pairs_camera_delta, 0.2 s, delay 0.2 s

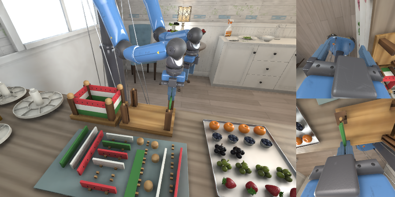R 109 -8 665, 1 82 57, -98 -12 19, 7. L 243 -144 861, 1 82 57, -55 48 -68, 94. Base. Camera 539, -1 -82 -57

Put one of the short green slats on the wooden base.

R: position x=+0 y=+9 z=+7 rotation rx=-0.1 ry=+0.0 rz=+0.0 grip=-7 | L: position x=+0 y=+0 z=+0 | base forward=+0 left=+0 turn_left=+0.0
